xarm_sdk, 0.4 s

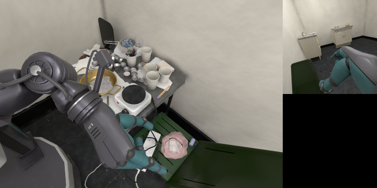R 433 512 317, 47 61 -64, 84 -53 11, 50, tips 15 0 122, 16 94 121, 6 36 87, -9 32 79, -18 32 71. Camera 486 415 612, -43 45 -78, 70 71 2
arm.set_servo_cartesian([432.5, 511.9, 317.0, 170.7, -49.4, 64.6])
arm.set_gripper_position(457)
arm.move_thumb(15.1, 0.3, 122.1)
arm.move_index(15.5, 94.3, 121.2)
arm.move_middle(6.1, 36.4, 87.1)
arm.move_ring(-8.8, 31.5, 79.0)
arm.move_little(-18.4, 31.9, 70.7)

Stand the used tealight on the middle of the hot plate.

arm.set_servo_cartesian([385.2, 567.1, 299.7, 155.5, -34.4, 96.8])
arm.set_gripper_position(274)
arm.move_thumb(15.1, 13.8, 122.1)
arm.move_index(15.1, 82.5, 123.4)
arm.move_middle(6.5, 36.6, 86.4)
arm.move_ring(-8.8, 31.3, 78.2)
arm.move_little(-18.1, 32.0, 71.0)
